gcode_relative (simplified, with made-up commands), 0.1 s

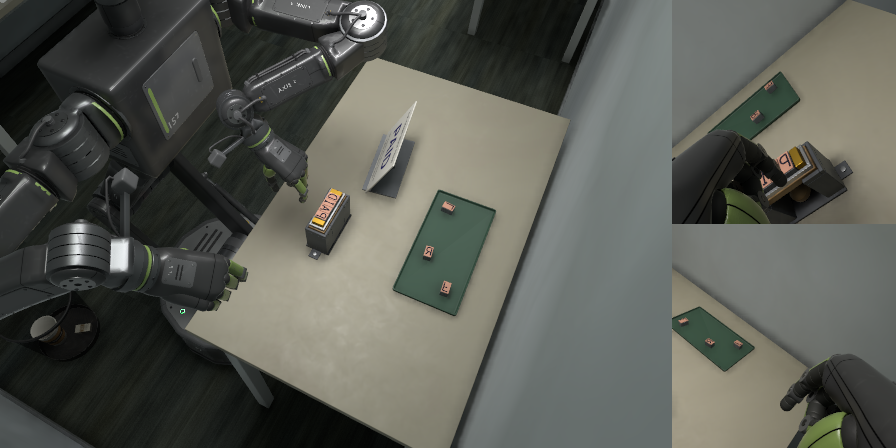R 383 -296 375, -11 32 -94, 95 31 0, 32, tips 15 14 124, 15 79 126, 6 44 74, -10 40 66, -22 39 59. L 304 3 153, -1 0 -100, -100 -1 1, 33, tips 15 -14 124, 15 -80 125, 6 -44 74, -10 -40 66, -22 -39 59. Base. Camera 715 -511 1079, -26 45 -85, 89 46 -3

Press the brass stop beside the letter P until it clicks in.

T1 G91 G1 X0.0 Y0.0 Z0.0 A0.0 B0.0 C0.0 S33.0
T2 G91 G1 X0.0 Y0.0 Z0.0 A0.0 B0.0 C0.0 S32.9
